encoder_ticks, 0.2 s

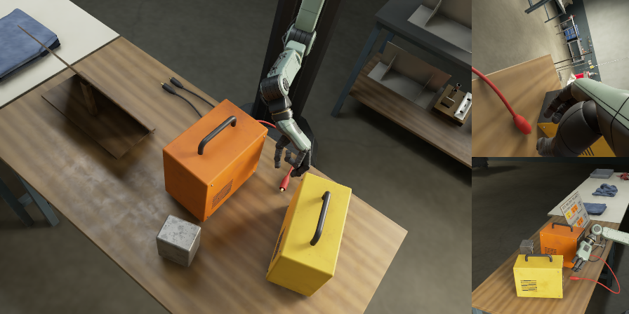R joints 8 5 102 38 -73 -94, 623 45 91, 53 -8 -84, 25 97 7, 38, tips 20 28 149, 31 85 150, 8 85 150, -14 48 80. Torso joints 712. Base. Camera 1332 -81 1118, -56 -3 -83, -23 97 12
2144,2105,3208,2486,1214,979,38,20,28,149,31,85,150,8,85,150,-14,48,80,712,0,0,2048

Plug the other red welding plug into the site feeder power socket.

2142,2115,3182,2509,1232,965,38,20,28,148,31,84,150,8,85,150,-14,48,80,712,0,0,2048
